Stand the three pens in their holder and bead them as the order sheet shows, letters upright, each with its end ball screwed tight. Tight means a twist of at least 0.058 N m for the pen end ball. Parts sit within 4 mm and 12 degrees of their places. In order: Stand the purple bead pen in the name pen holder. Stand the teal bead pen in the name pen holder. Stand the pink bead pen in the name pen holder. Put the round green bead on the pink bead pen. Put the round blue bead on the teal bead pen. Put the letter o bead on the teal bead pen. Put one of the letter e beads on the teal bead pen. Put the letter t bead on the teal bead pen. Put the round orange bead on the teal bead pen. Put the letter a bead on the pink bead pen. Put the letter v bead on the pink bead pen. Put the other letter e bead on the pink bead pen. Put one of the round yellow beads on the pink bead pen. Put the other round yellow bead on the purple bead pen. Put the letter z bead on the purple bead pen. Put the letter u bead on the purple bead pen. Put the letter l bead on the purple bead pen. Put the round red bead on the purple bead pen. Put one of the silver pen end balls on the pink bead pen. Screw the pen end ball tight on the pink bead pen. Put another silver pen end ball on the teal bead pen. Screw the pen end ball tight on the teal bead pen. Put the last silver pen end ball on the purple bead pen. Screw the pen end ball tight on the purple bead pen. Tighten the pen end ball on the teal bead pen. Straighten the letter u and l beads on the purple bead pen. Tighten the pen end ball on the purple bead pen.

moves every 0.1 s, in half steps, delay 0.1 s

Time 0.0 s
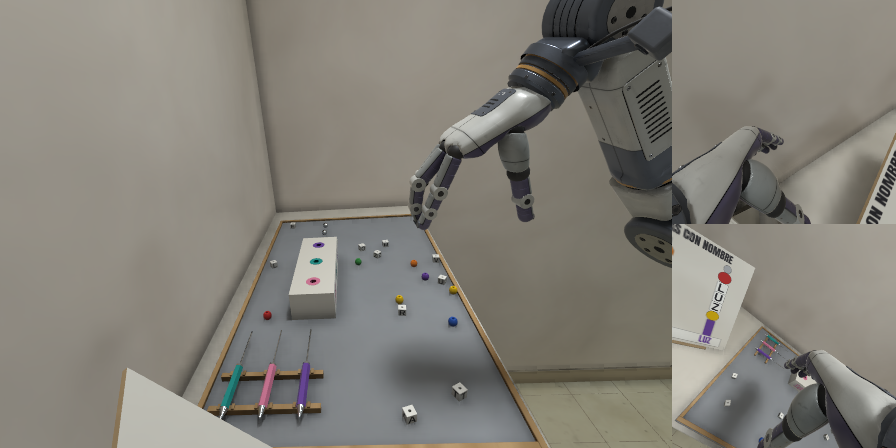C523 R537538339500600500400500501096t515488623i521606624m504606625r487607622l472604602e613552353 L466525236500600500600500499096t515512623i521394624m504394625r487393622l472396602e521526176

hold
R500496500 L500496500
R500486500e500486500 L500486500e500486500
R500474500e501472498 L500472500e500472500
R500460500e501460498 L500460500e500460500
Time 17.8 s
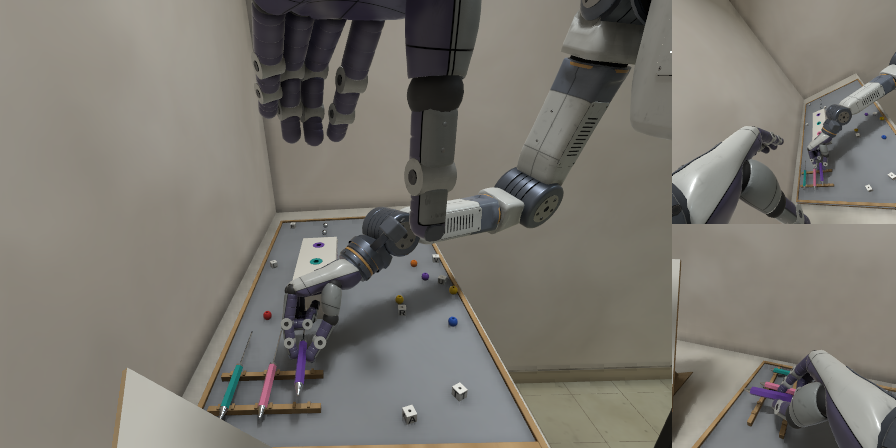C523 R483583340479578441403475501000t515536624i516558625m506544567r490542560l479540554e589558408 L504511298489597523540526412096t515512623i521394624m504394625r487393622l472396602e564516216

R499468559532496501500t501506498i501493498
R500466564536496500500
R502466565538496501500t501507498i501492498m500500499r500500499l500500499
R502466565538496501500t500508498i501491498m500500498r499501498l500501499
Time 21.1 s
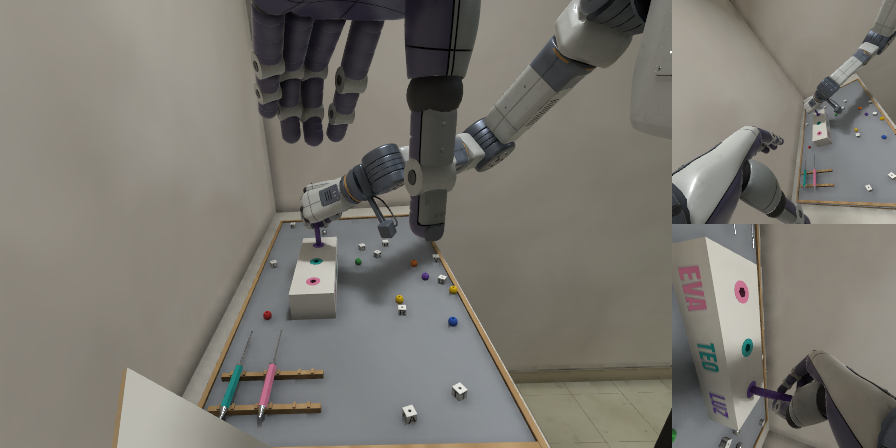C523 R484572420478565572404500471000t516535625i516557625m506544566r490542559l478540553e582539444 L504511298489597523540526412096t515512623i521394624m504394625r487393622l472396602e564516216

hold
R501502498
hold
hold
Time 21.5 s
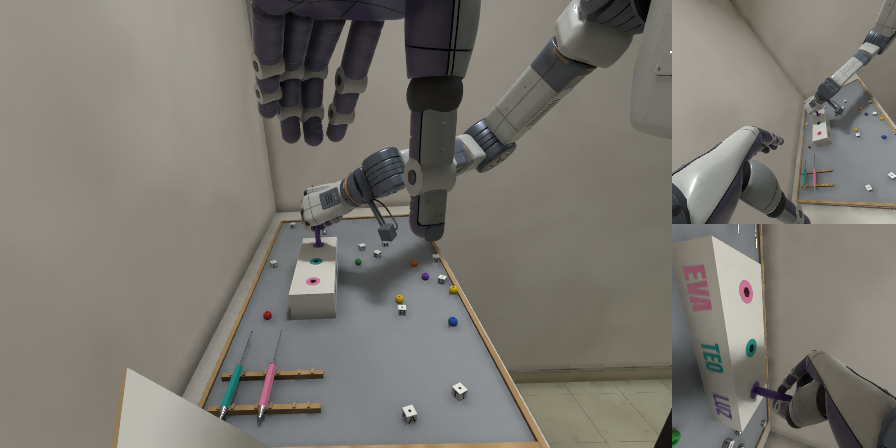C523 R484573420478565572404500471000t516535625i516557625m506544566r490542559l478540553e582539444 L504511298489597523540526412096t515512623i521394624m504394625r487393622l472396602e564516216

hold
hold
R500516500
R500530500
R500530500e501502498
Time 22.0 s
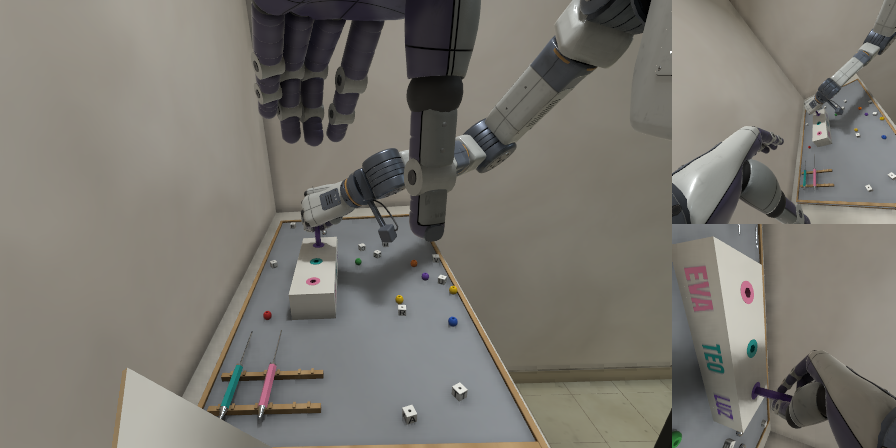C523 R484575420478565572404500471000t516535625i516557625m506544566r490542559l478540553e583540443 L504511298489597523540526412096t515512623i521394624m504394625r487393622l472396602e564516216

R500522500t500504499i501496499r500500501l500500501
R499512502t500501500i500499500r500500501l500500501
R500506500t500499500i500501500r500500499l500500499
Rt500497500i499503500r500500499l500500499
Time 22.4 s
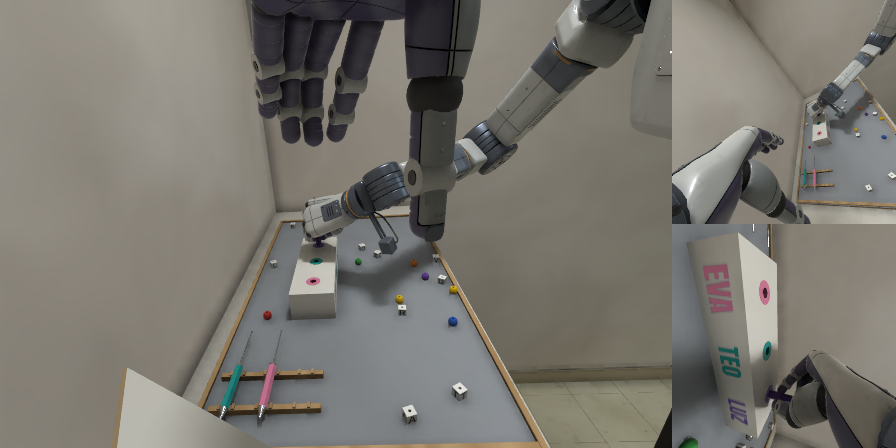C523 R484579420478565572404500471002t515535625i516558626m506544566r490542559l478540554e583540443 L504511298489597523540526412096t515512623i521394624m504394625r487393622l472396602e564516216

Rt500495500i499505500
Rt500490499i499511499m500499503r500500502l500500502
Rt500493500i500508500m500498504r500500504
R500500500i500505500m500499504l501498503
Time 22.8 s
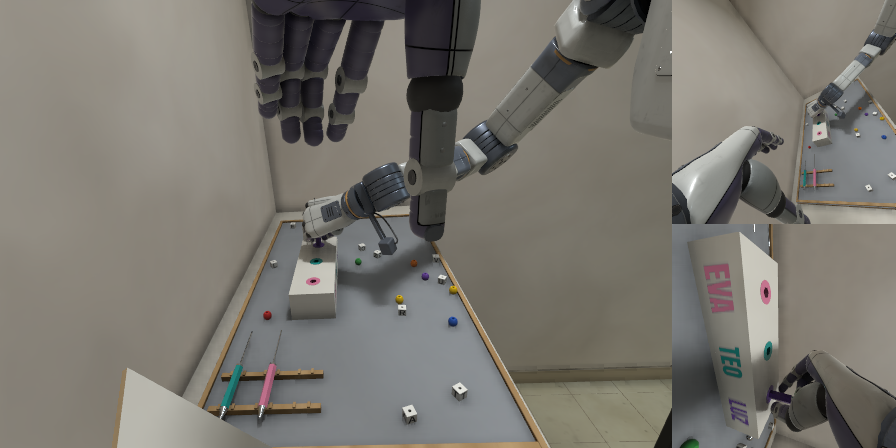C523 R484580420478565572404500471012t515528624i515566625m507544568r490542559l478540554e583540443 L504511298489597523540526412096t515512623i521394624m504394625r487393622l472396602e564516216

Rm500499503r499500503l501498503
R504498484498500499500m500500502l501499503
R511494457m500500502r500500502
R509490435490498498500l500500502
